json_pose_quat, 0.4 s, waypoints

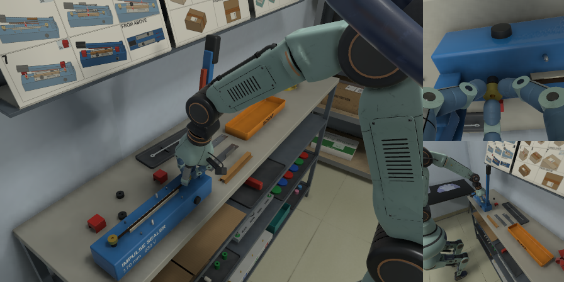R 473 -4 930, 29 -4 -96, 60 79 15, 13, tips 0 -17 146, 14 6 146, -11 5 144. Base. Camera 51 494 1489, 47 -68 -57, -82 -58 1
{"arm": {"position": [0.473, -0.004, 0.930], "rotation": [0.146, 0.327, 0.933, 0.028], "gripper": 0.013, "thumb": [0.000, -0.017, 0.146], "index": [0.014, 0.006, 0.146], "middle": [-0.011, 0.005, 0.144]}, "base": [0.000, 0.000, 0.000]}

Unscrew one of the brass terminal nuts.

{"arm": {"position": [0.474, -0.004, 0.929], "rotation": [0.145, 0.350, 0.925, 0.024], "gripper": 0.017, "thumb": [0.000, -0.018, 0.146], "index": [0.016, 0.006, 0.145], "middle": [-0.013, 0.006, 0.144]}}
